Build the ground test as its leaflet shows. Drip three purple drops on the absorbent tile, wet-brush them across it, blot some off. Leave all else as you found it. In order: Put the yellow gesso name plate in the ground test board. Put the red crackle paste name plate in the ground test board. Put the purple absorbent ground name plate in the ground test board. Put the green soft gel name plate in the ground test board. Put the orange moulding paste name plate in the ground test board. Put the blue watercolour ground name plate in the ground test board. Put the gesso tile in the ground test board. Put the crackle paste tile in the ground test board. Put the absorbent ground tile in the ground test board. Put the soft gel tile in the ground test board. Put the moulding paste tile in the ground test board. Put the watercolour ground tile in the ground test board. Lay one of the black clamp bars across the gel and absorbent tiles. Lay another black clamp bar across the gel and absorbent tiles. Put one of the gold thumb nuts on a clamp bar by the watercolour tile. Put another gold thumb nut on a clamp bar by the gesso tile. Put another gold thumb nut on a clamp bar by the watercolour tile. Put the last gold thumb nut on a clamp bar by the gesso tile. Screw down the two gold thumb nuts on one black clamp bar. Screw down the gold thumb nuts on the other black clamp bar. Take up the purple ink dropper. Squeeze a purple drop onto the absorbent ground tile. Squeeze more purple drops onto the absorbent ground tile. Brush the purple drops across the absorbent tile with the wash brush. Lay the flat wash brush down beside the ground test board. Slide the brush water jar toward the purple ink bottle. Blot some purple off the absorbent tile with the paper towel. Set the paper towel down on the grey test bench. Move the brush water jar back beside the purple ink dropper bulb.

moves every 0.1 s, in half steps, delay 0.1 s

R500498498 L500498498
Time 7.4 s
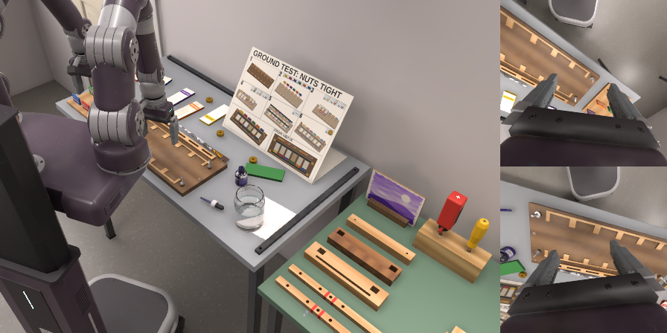C543 R438726523500600500405500533094e436601503 L382711560500600500406500533094e363596526

R500494498 L500494498
R500480498e500482500 L500480498e500482500
R498464498e500464500 L498462498e500464500
R498450498e500454498 L498450498e498454500
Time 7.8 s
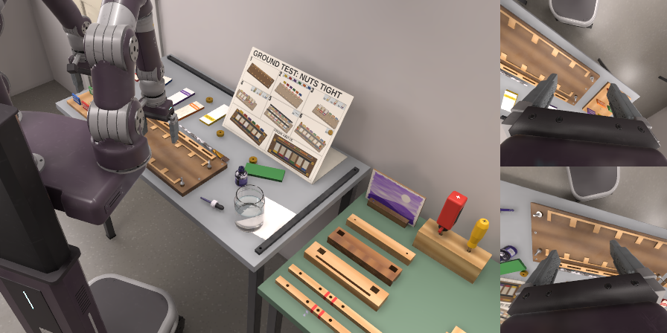C543 R438723523500600500406500533094e436599503 L382708560500600500406500533094e363594525

R500448498e501452494 L498448498e498454496
R500452500e500456498 L500452498e500456498
R500456500e500458502 L500456498e500458500
R500460498e500460504 L500460498e502460502
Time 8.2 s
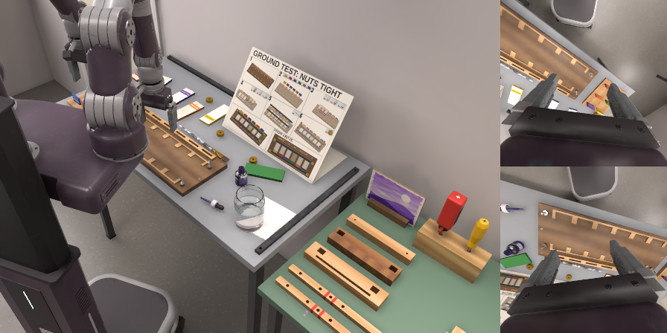C543 R438712523500600500406500533094e436589502 L382698560500600500406500533094e363584525

R498470498e501468510 L500470500e505466508
R498486498
hold
hold
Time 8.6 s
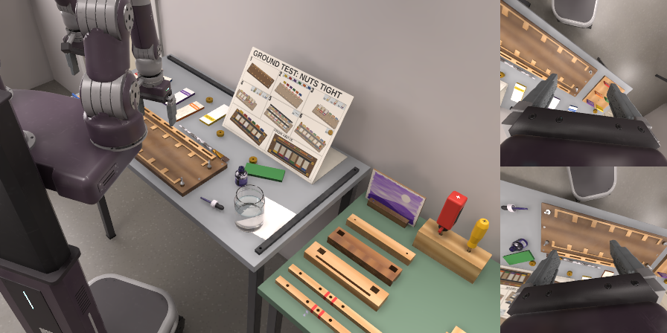C543 R438708523500600500406500533094e436583504 L382693560500600500406500533094e363578526

hold
L498496496
B501501499
B505504491
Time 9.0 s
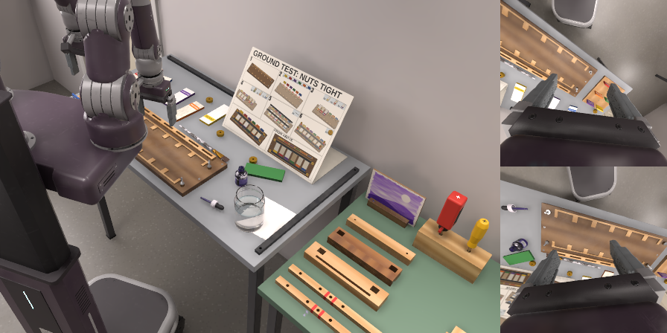C543 R438707523500600500406500533094e436583503 L382693560500600500406500533094e363578526

B512510476
B521516460
B529521447
B535525437
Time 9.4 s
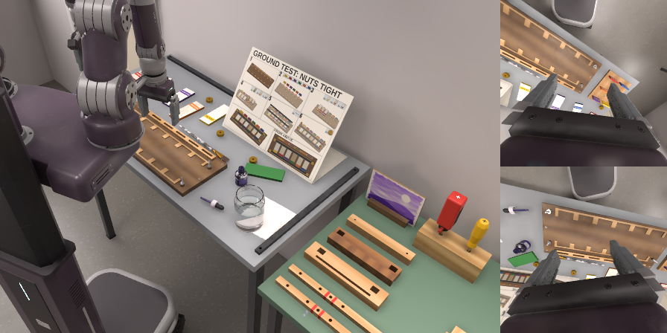C543 R442707525500600501410500543094e437583507 L390692568500600501410500543094e368578537

B538528431
B539528428
B538527430
B535525436
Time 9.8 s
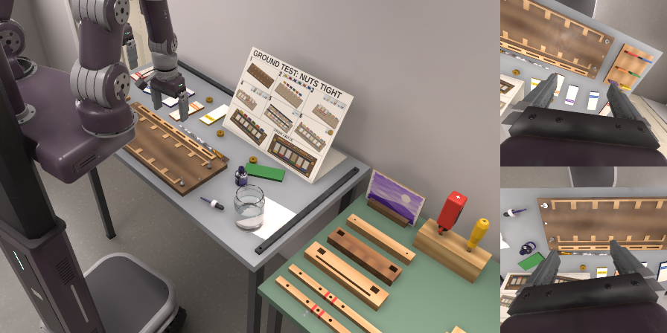C543 R449708532500600500419500558094e441583512 L405693583500600500419500559094e376578553

B529521447
B521516460
B513510475
hold
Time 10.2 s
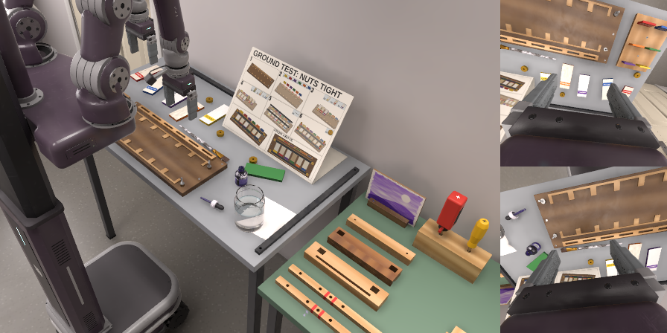C543 R456708535500600500428500570094e445583517 L420693592500600500429500570094e389577568

hold
hold
hold
hold
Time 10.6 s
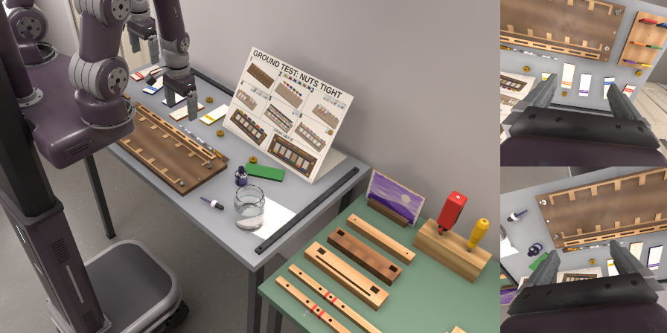C543 R456707533500600500429500570094e445583517 L420693591500600500429500570094e389577568

hold
hold
hold
L483508507
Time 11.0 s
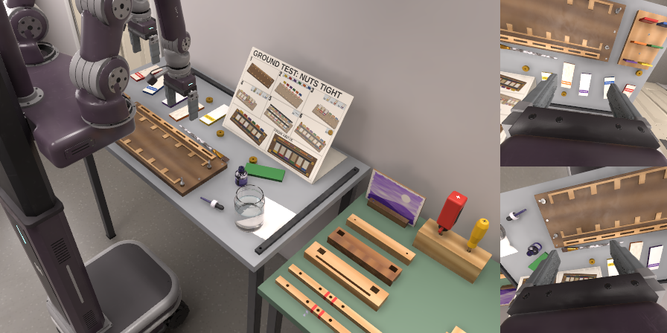C543 R456708534500600500429500570094e445583517 L421693592500600500429500570094e389578568

L468522521500500500493
L451538538
L437548551500500500491
L427558558
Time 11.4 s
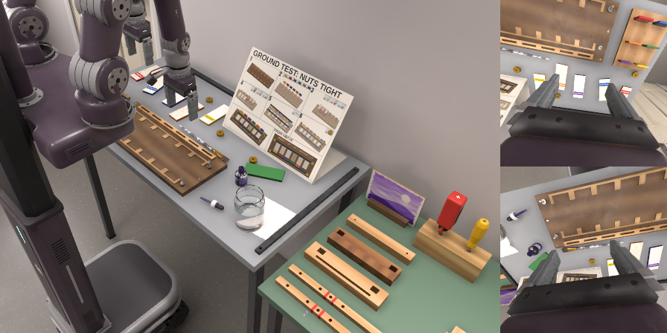C543 R456708534500600500429500570094e445583517 L413699597500600500429500570080e389580573

L418562561502500500494
L414564563
L416562563502500500494
L416564563
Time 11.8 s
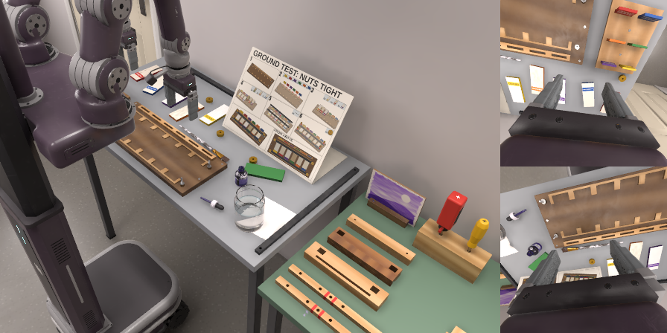C543 R456707534500600500429500570094e445583517 L396713611501600499429501570068e384589588

L416564563504500502495
L416564563
L418562563502500500496
L429558554
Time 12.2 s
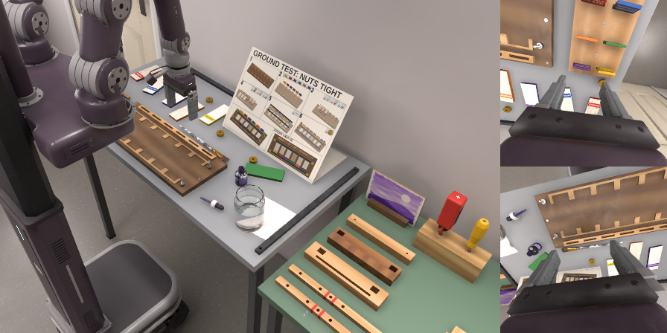C543 R456707534500600500429500570094e445583517 L379727625500600499429501571059e374601603

L444552541
L468544523
L487534509
L498518500
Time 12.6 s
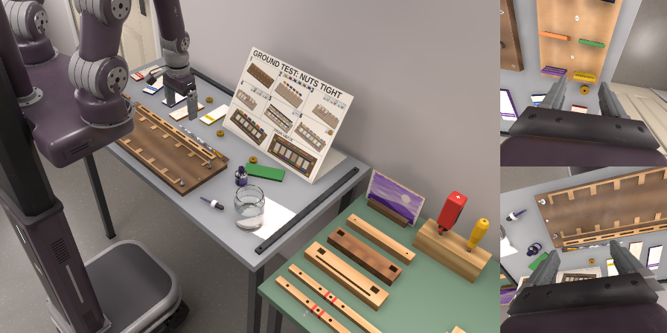C543 R456707534500600500429500570094e445583517 L369738633501600499429501570059e365613611

L500504498
hold
hold
hold
hold
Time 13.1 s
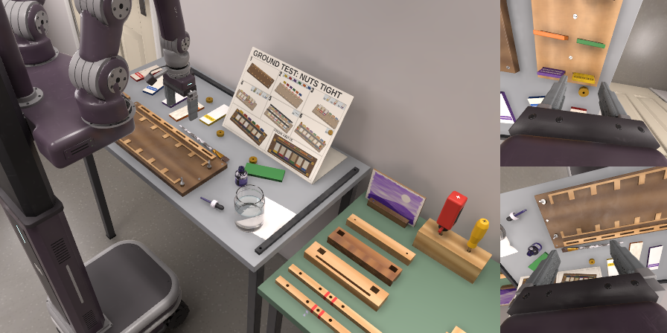C543 R456707534500600500429500570094e445583517 L369739633500600500429500570059e365616612

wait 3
L500496496
hold
L500496496
hold
hold
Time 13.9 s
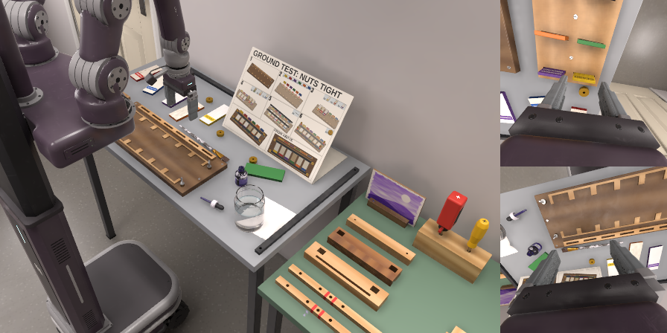C543 R456707534500600500429500570094e445583517 L369739633500600500429500570059e365615611

L500518498
L500538498
L500540498502498502500
L500530500
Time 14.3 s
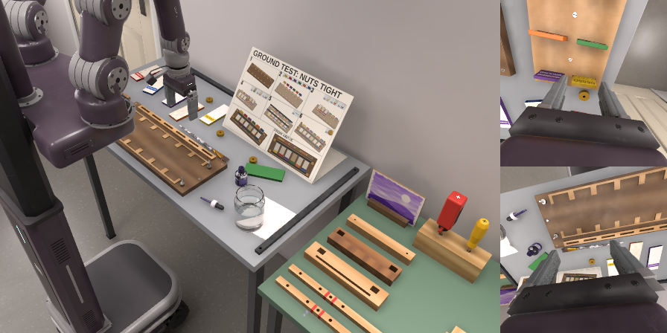C543 R456707534500600500429500570094e445583517 L369744633500600500429500570059e365619613

L500516498
L500504496500500500460
L500498498500500500460
L500498498500500500460
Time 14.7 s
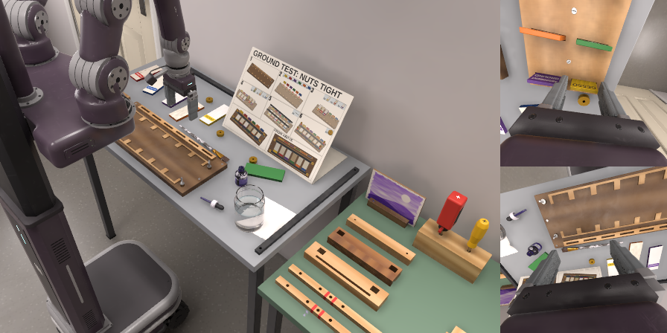C543 R456707534500600500429500570094e445583517 L369748633499600500428499570047e366623614

L500498498500500500490
L500494498500500500490
L500474498500500500490
L503452494
L520434478
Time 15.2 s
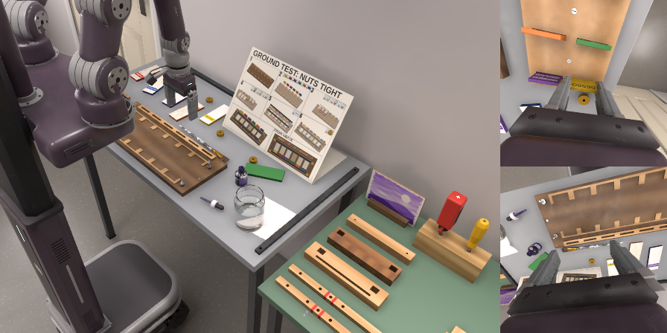C543 R456707534500600500429500570094e445583517 L369746633499600500428499570047e366622613

L542432459
L568454436
L585482417
L594498410
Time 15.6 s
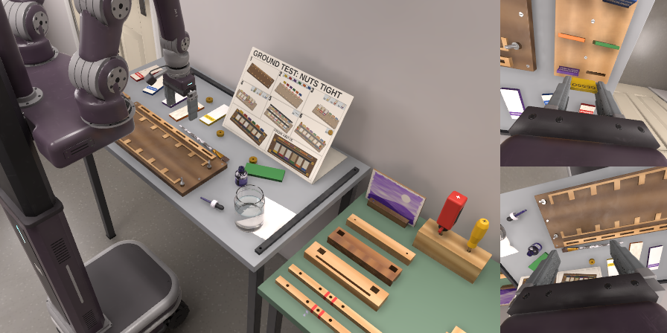C543 R456707534500600500429500570094e445583517 L378734625499600501428499570047e373609607

L596500408
L596500406
L592502408
L583508419500500498500
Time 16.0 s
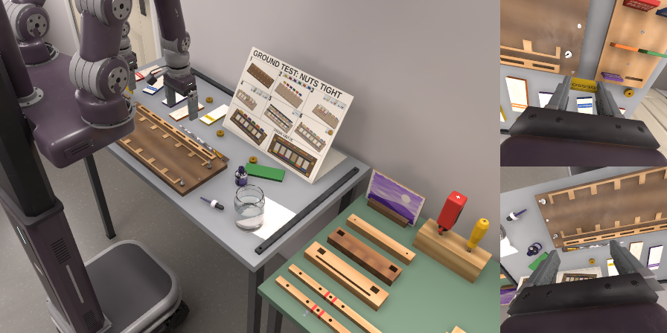C543 R456707534500600500429500570094e445583517 L398734607499600500428499570047e391608595

L566516431
L540528459
L514534483
L503522494
